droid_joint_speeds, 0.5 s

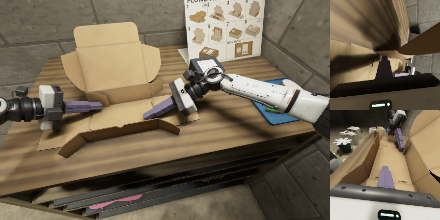R joints 67 31 -83 78 -48 54 -81, 478 40 839, -16 86 -48, 98 19 2, 0. L joints 80 74 -104 104 139 -22 28, 526 225 851, 50 -69 -53, 38 -37 84, 0. Torso joints 299. Base. Head -3 50. Camera 144 -4 1265, 64 -3 -76, -5 -100 0

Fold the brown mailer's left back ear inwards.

[0.00, 0.00, 0.00, 0.00, 0.00, 0.00, 0.00, 1.00, 0.50, 0.32, -0.10, 0.23, -0.62, -0.62, 0.62, 1.00, 0.000, 0.001, 0.000, 0.000, 0.00, 0.00]
